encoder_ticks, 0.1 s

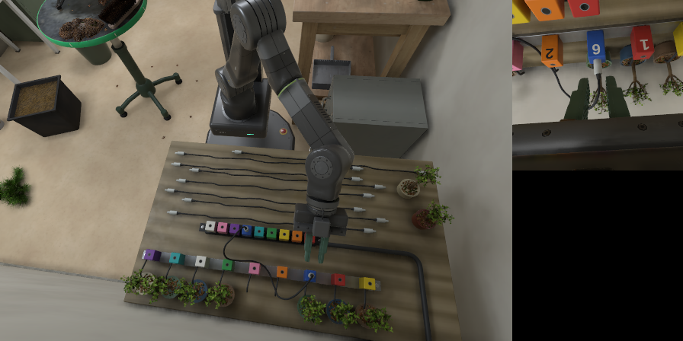R joints -37 37 67 -44 43 63, 710 307 103, 75 -1 -66, 2 100 0, 20. Torso joints 254. Base. Camera 784 221 740, -40 -11 -91, -11 99 -7
1622,2474,2811,1549,2533,2764,20,254,0,0,2048

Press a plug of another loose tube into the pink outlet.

1593,2404,2843,1572,2584,2731,20,254,0,0,2048
